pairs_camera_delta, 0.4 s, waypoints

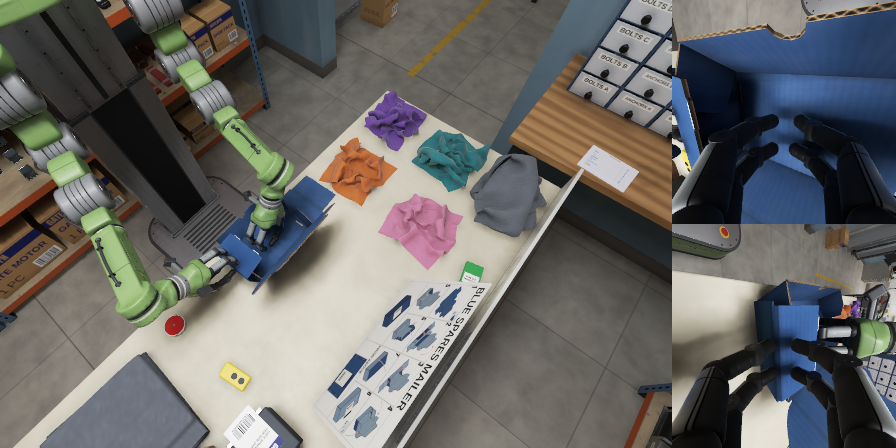R -288 107 990, 47 -24 85, 39 -81 -45, 16, tips 19 -17 146, 18 15 146, -18 15 146, -18 -16 146. L -211 52 1078, -24 72 65, 56 -44 70, 16, tips 18 18 148, 18 -14 147, -18 -14 147, -18 14 146. Base. Camera 1806, -2 -45 -89

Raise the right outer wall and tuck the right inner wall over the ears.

R: position x=-1 y=+4 z=+6 rotation rx=+3.9 ry=+2.4 rz=-1.4 grip=+7 thumb thumb_x=+0 thumb_y=-3 thumb_z=+1 index index_x=+0 index_y=+4 index_z=+1 middle middle_x=+0 middle_y=+5 middle_z=+1 ring ring_x=+0 ring_y=-5 ring_z=+1 | L: position x=-1 y=+2 z=+3 rotation rx=-0.1 ry=+0.0 rz=+0.0 grip=+10 thumb thumb_x=+0 thumb_y=+3 thumb_z=-1 index index_x=+0 index_y=-7 index_z=+0 middle middle_x=+0 middle_y=-7 middle_z=+0 ring ring_x=+0 ring_y=+7 ring_z=+0 | base forward=+0 left=+0 turn_left=+0.0
